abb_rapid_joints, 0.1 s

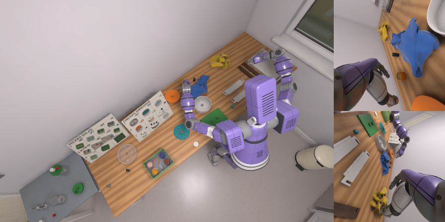R joints 78 54 -28 65 97 -82 -103, 599 -387 232, 59 -1 -81, 1 100 0, 35, tips 15 12 124, 15 81 125, 6 44 74, -10 40 66. L joints 64 30 -24 79 43 -62 -59, 673 258 124, 53 36 -77, -50 86 6, 37, tips 15 -11 124, 15 -83 126, 7 -44 74, -10 -40 66. Torso joints 480. Base. Camera -104 571 1471, 40 -6 -92, -34 -94 -9
T_ROB_R: MoveAbsJ [77.9,54.0,-27.8,64.6,96.8,-81.7,-103.2], vmax, fine, tool0;
T_ROB_R: g_MoveTo 35.0;
T_ROB_R: Set_thumb [15.4,12.2,124.4];
T_ROB_R: Set_index [15.2,80.9,125.4];
T_ROB_R: Set_middle [6.4,43.5,74.2];
T_ROB_R: Set_ring [-9.9,40.4,65.8];
T_ROB_L: MoveAbsJ [63.5,30.4,-24.4,79.4,43.0,-61.5,-58.8], vmax, fine, tool0;
T_ROB_L: g_MoveTo 37.4;
T_ROB_L: Set_thumb [14.9,-11.0,124.4];
T_ROB_L: Set_index [15.1,-82.9,125.5];
T_ROB_L: Set_middle [6.7,-43.9,73.9];
T_ROB_L: Set_ring [-9.7,-40.3,65.9];
Set_torso [479.5];
Set_base [0.0,0.0,0.0];

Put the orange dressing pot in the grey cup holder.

T_ROB_R: MoveAbsJ [77.9,54.0,-27.7,64.6,96.9,-81.7,-103.3], vmax, fine, tool0;
T_ROB_R: g_MoveTo 35.6;
T_ROB_R: Set_thumb [15.5,12.2,124.4];
T_ROB_R: Set_index [15.3,81.1,125.4];
T_ROB_R: Set_middle [6.4,43.9,74.0];
T_ROB_R: Set_ring [-9.8,40.4,65.8];
T_ROB_L: MoveAbsJ [66.8,22.5,-27.8,69.8,29.9,-56.5,-51.1], vmax, fine, tool0;
T_ROB_L: g_MoveTo 37.5;
T_ROB_L: Set_thumb [15.0,-10.7,124.4];
T_ROB_L: Set_index [15.1,-83.1,125.5];
T_ROB_L: Set_middle [6.7,-43.9,74.0];
T_ROB_L: Set_ring [-9.7,-40.2,65.1];
Set_base [0.0,0.1,0.0];
